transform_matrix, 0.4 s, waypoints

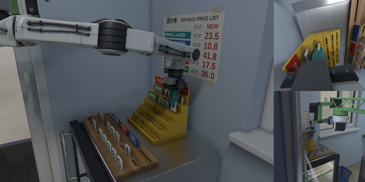R 969 -53 172, 0 1 -100, -100 -6 0, 4. Base. Camera 490 -752 492, 37 88 -30, 92 -40 -1
matrix: 0.065 -0.998 0.003 0.969 -0.998 -0.065 0.006 -0.053 -0.006 -0.003 -1.000 0.172; gripper: 0.004
base: 0.000 0.000 0.000

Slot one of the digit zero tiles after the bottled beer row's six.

matrix: 0.065 -0.998 0.002 0.969 -0.998 -0.065 0.005 -0.055 -0.005 -0.003 -1.000 0.166; gripper: 0.000
